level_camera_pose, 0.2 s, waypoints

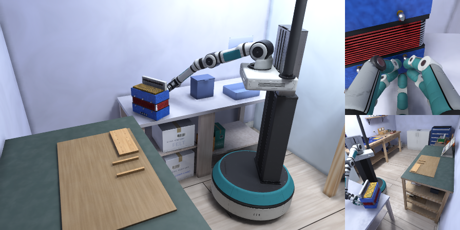R -158 790 1878, -73 37 -57, -5 81 59, 16, tips 0 -16 147, 16 -5 147, 10 13 147, -9 13 146, -15 -5 146. Base. Camera 1510, 0 44 90, 100 1 0
R460698719427537443495581559016t500500500i500500500m500500500r500500500l500500500 B500500500

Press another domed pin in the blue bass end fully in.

R459698718427537443495581559016i501500500l500500501
